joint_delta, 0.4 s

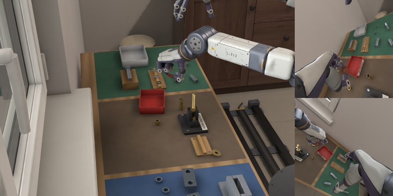R joints 106 38 -73 102 74 -97 61, 560 -132 293, 0 0 -100, 100 0 0, 96, tips 15 -12 123, 21 106 124, 4 106 125, -13 107 122, -28 104 102. L joints 99 28 -96 77 98 -44 -2, 678 29 149, 12 -10 -99, -63 76 -15, 13, tips 18 -27 107, 18 -65 108, 6 -45 64, -10 -41 58, -22 -41 52. Torso joints 579. Camera 910 1275 867, -10 -84 -53, -99 14 -3

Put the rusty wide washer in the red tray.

R499501500502499501501500 L408376516338489558308487t499497499i501505498m500500500r500500500l501500500 T501
